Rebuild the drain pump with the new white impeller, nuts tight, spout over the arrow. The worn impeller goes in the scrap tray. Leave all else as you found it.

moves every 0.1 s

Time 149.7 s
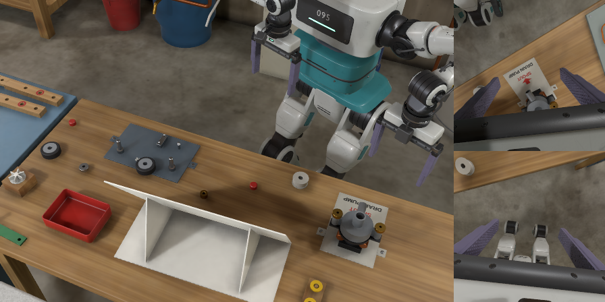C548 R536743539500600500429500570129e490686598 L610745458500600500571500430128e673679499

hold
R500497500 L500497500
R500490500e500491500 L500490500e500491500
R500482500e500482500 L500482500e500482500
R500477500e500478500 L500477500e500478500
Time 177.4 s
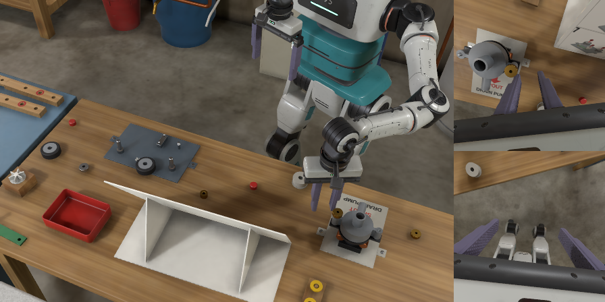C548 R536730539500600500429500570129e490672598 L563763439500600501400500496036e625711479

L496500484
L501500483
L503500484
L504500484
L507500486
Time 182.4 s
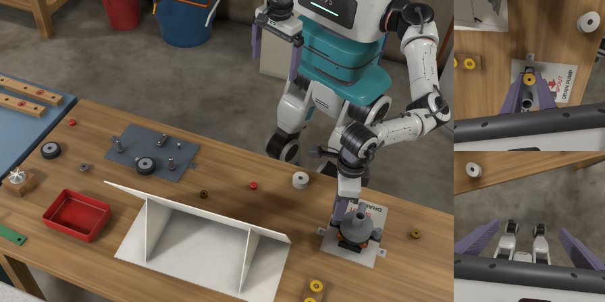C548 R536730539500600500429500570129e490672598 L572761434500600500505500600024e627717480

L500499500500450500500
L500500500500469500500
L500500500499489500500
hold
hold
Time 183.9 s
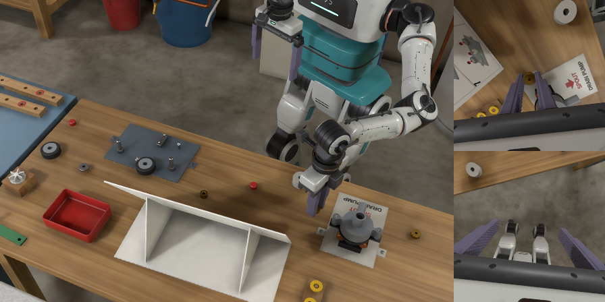C548 R536730539500600500429500570129e490672598 L559767440500600500577500564024e620717481

L495528502500550500500
L497528501500550500500
L498527501500548500500
L499524501500545500500
L500518500500536500500
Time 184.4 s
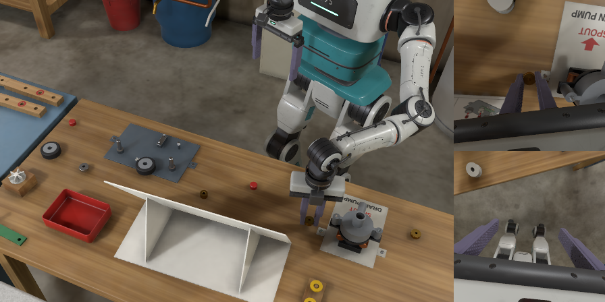C548 R536730539500600500429500570129e490672598 L557782441500600500598500480024e620722482

L501513500500524500500
L500510500500512500500
L500507500500504500500
hold
L500501500
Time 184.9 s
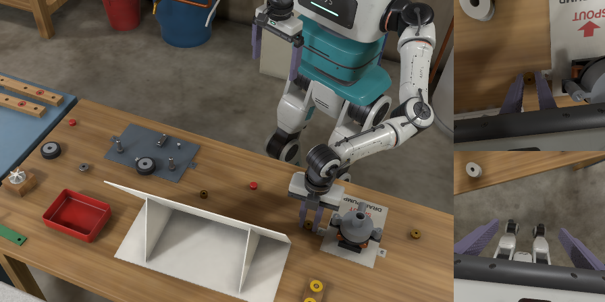C548 R536730539500600500429500570129e490672598 L557786441500600500593500464024e620724482

hold
hold
L500500500500500500524
hold
hold
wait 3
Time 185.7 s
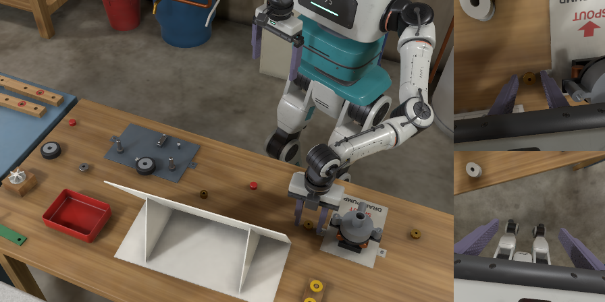C548 R536730539500600500429500570129e490672598 L557786441500600500593500464048e620724482

L500495500
L500486500
L500472500e501485496
L501458499
L504450498500501500500
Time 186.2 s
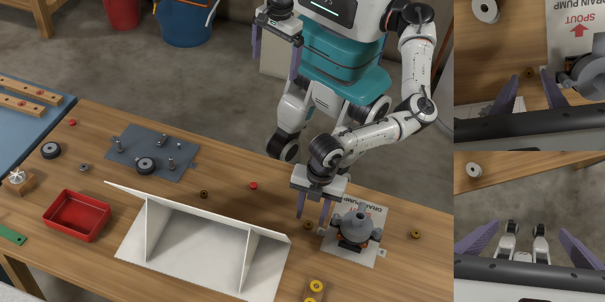C548 R536729539500600500429500570129e490672598 L558774441500600500593500464048e620718481

L507448497
L514453494
L522461491
L531473488500501499500
L539487484
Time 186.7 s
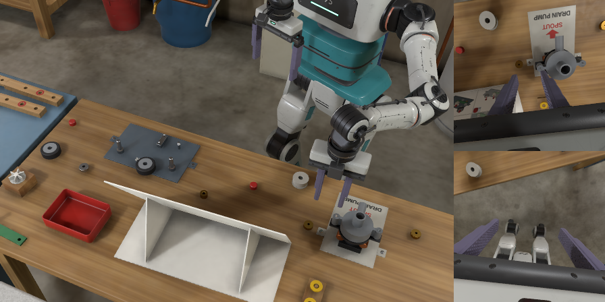C548 R536730539500600500429500570129e490672598 L568751436500600500593500463048e625708479

L542500483501501500500
L539508484501501500500
L528515488500501500500
L513521494e514507501
L503523498e507507501
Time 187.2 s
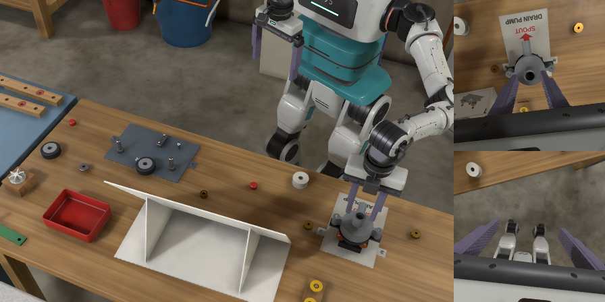C548 R536730539500600500429500570129e490672598 L585756429500600500592501461048e637710478

L500521500e505506501
L500515500e503505501
L500506500
hold
L500500500
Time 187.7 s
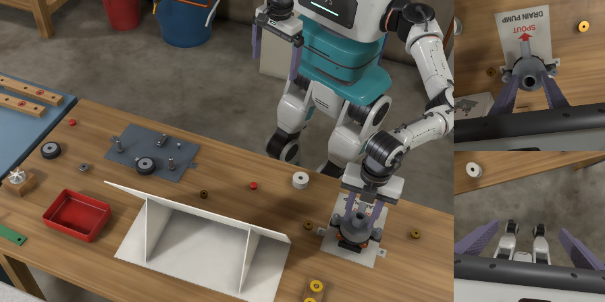C548 R536730539500600500429500570129e490672598 L585762429500600500592500461048e638712479

hold
L500500500500500500460
L500500500500500500460
L500500500500500500460
hold
L500500500500500500460
L500500500500500500490
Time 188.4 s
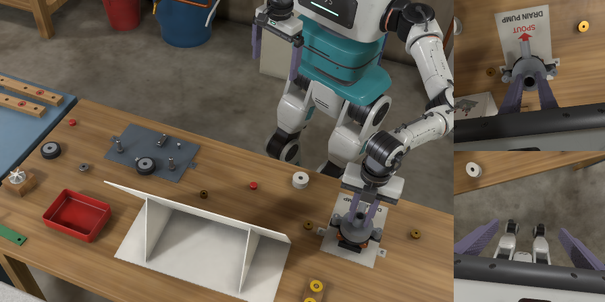C548 R536730539500600500429500570129e490672598 L585762429500600500592500461027e638712479

L500496500500500500490
L500487500500500500490
L500478500
L500473500
L505475498
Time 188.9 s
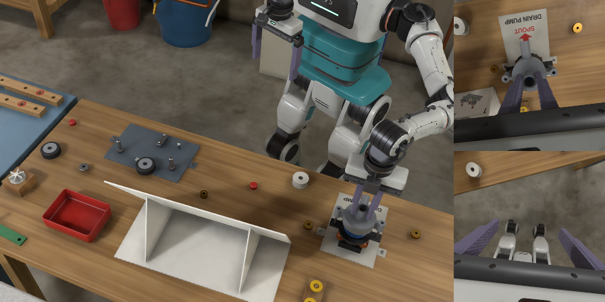C548 R536730539500600500429500570129e490672598 L585753429500600500592500461027e637709478

L513480495
L526487490
L539492484
L547496480
L550498479
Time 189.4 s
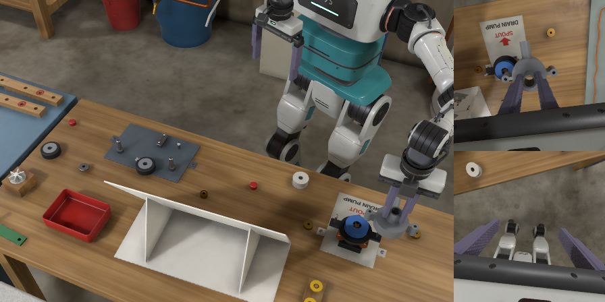C548 R536730539500600500429500570129e490672598 L604747421499600501592501461027e644705479

L550500479
L549502480
L543511482
L534524485
L523537490
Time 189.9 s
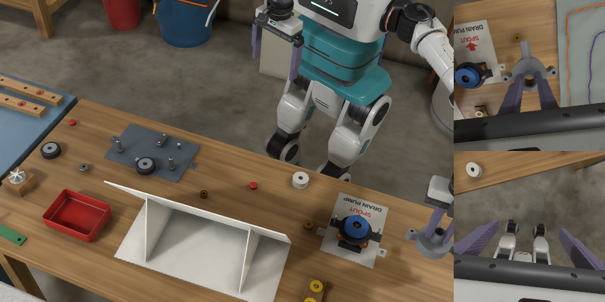C548 R536730539500600500429500570129e490672598 L627755412499600501592501461027e651705480

L511546495
L503547499e508514502
L500541500e506512503
L499530500
L499518501
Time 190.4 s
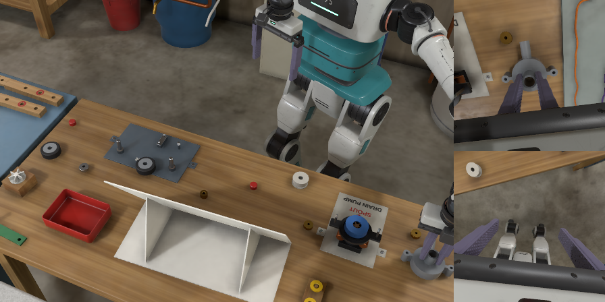C548 R536729539500600500429500570129e490672598 L628776411500600500592500461027e654713481

L500509500
L500503500
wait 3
L500500500500500500540
L500500500500500500540
L500500500500500500540
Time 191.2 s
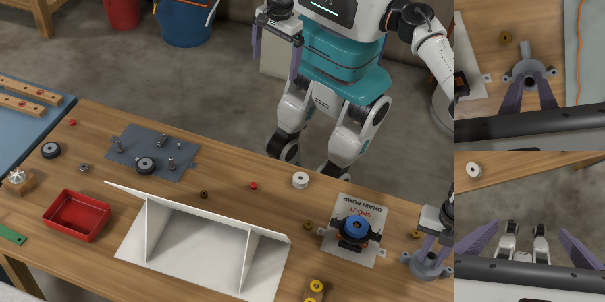C548 R536730539500600500429500570129e490672598 L628778411500600500592500461027e654714481

L500500500500500500540
L500500500500500500540
L500500500500500500526
hold
hold
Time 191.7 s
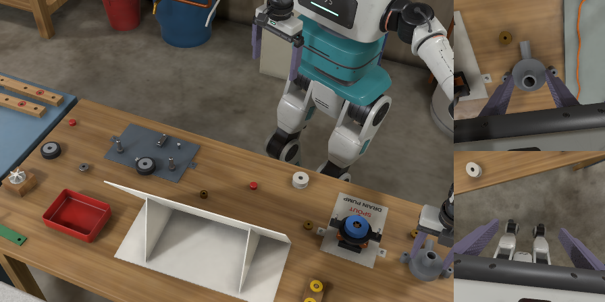C548 R536730539500600500429500570129e490672598 L628778411500600500592500461067e654714481

hold
hold
L500494500500503500500
L500484500500508500500
L499471500500516500500
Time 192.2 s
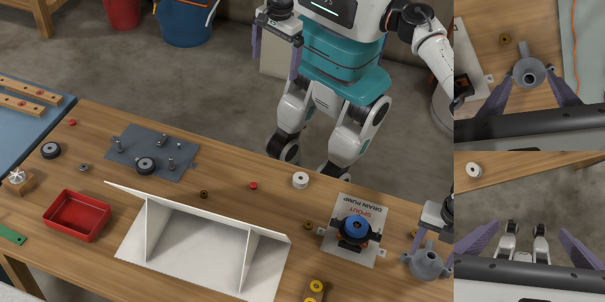C548 R536730539500600500429500570129e490672598 L628775411500600500590500456074e654712481

L497457502500526500500
L489454505500533500500
L477460510500536499500
L464471515500537499500
L456482518500537500500
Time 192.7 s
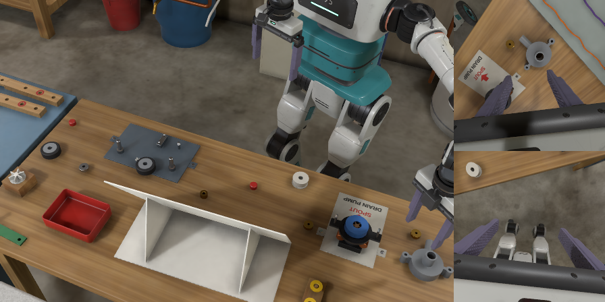C548 R536730539500600500429500570129e490672598 L616752416500600500541500409074e651706480

L452491520501536500500
L450498521501536500500e483498497
L450503520500536500500e483500498
L452507520500535500500
L461512517501529500500
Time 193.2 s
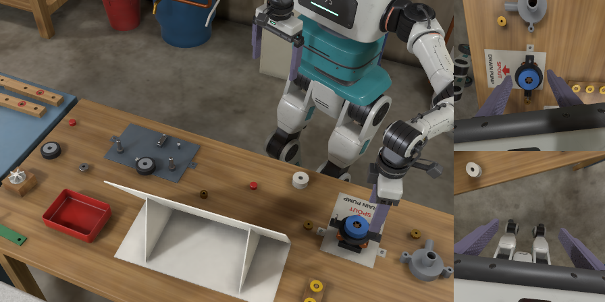C548 R536729539500600500429500570129e490672598 L589753427501600500474500403074e641706478

L476515510501519501500
L489513504500510501500
L496506501500504501500
hold
hold
L500500500
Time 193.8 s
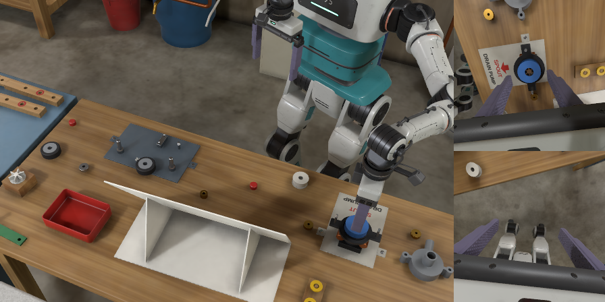C548 R536730539500600500429500570129e490672598 L584757429500600500461500408074e638708478

L501504500
L501512500
L500519500
L500522500
L500520500
